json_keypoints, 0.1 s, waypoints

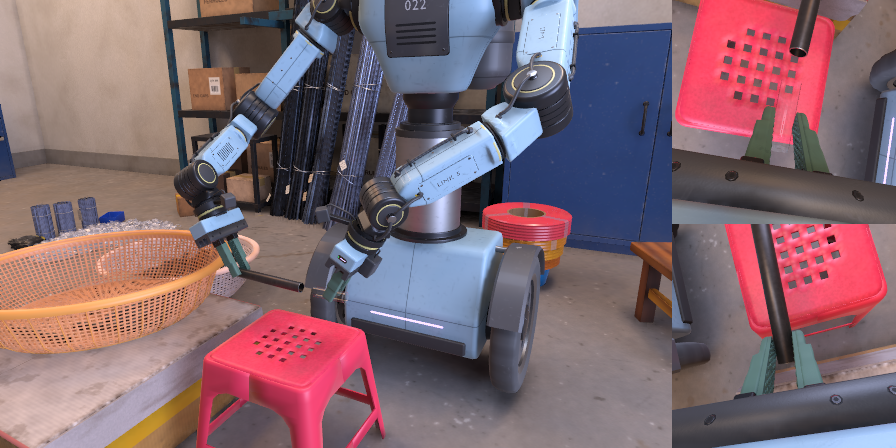R 407 -271 369, 2 49 -87, 100 -6 -1, 19. L 418 -36 368, -1 -49 -87, -100 2 1, 20. Camera 1156 394 759, -83 -47 -29, -49 87 -3
{"right": {"points": [404.5, -329.1, 473.7, 387.2, -269.8, 369.0, 426.0, -272.0, 368.6]}, "left": {"points": [419.5, 23.6, 472.7, 397.9, -35.4, 368.5, 437.8, -36.1, 368.3]}}

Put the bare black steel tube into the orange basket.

{"right": {"points": [380.9, -378.3, 488.1, 388.2, -322.2, 381.8, 407.1, -328.6, 381.6]}, "left": {"points": [409.8, 10.8, 458.7, 408.1, -49.5, 354.4, 428.0, -46.5, 354.3]}}
